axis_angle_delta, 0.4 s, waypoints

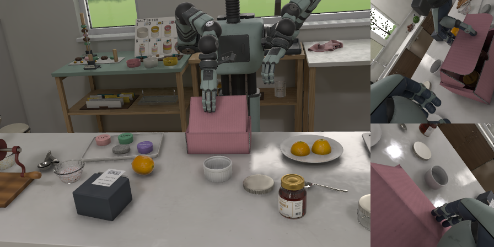R 617 -34 153, -20 0 -98, 98 0 -20, 80, tips 13 -5 104, 18 87 105, 4 87 106, -11 87 102. L 530 157 199, 11 -6 -99, -90 42 -13, 20, tips 13 -23 104, 17 -56 106, 4 -55 105, -10 -56 102. Base. Camera 1956 163 655, -90 -21 -39, -18 98 -10

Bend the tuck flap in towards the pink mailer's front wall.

right position: -0.1 0.0 -1.3; rotation: 0.01 -1.00 0.04 11.2; gripper: 7.8; thumb: 0.0 0.1 0.0; index: 0.1 0.0 0.0; middle: 0.0 0.0 0.0; ring: 0.0 0.0 0.0
left position: 0.0 0.0 0.0; thumb: 0.0 0.0 0.0; middle: 0.0 0.0 0.0; ring: 0.0 0.0 0.0
base: 0.0 0.0 0.0
